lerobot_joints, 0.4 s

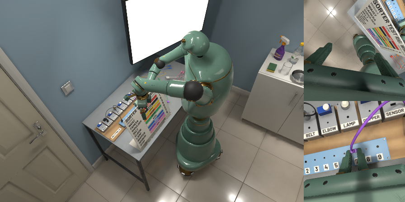R joints 61 11 -97 70 59 -92 138, 519 -100 66, 41 -29 -86, -57 -82 0, 15. L joints -9 145 20 113 164 -83 55, 378 288 499, 0 0 -100, 0 -100 0, 110. Torso joints 417. Base. Camera 222 1044 1487, 9 -64 -77, -100 -3 -10
{"right_j1.pos": 60.9, "right_j2.pos": 10.6, "right_j3.pos": -96.7, "right_j4.pos": 69.8, "right_j5.pos": 59.1, "right_j6.pos": -91.7, "right_j7.pos": 138.0, "right_grip.pos": 14, "left_j1.pos": -9.4, "left_j2.pos": 144.6, "left_j3.pos": 19.8, "left_j4.pos": 113.5, "left_j5.pos": 163.9, "left_j6.pos": -83.5, "left_j7.pos": 54.9, "left_grip.pos": 100, "t1.pos": 416.7, "forward.pos": 0.0, "left.pos": 0.0, "turn_left.pos": 0.0}

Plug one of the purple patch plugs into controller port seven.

{"right_j1.pos": 60.1, "right_j2.pos": 9.8, "right_j3.pos": -97.0, "right_j4.pos": 67.6, "right_j5.pos": 57.9, "right_j6.pos": -89.8, "right_j7.pos": 137.1, "right_grip.pos": 0, "left_j1.pos": -9.6, "left_j2.pos": 144.7, "left_j3.pos": 19.8, "left_j4.pos": 113.2, "left_j5.pos": 163.9, "left_j6.pos": -83.5, "left_j7.pos": 54.8, "left_grip.pos": 100, "t1.pos": 416.6, "forward.pos": 0.0, "left.pos": 0.0, "turn_left.pos": 0.0}
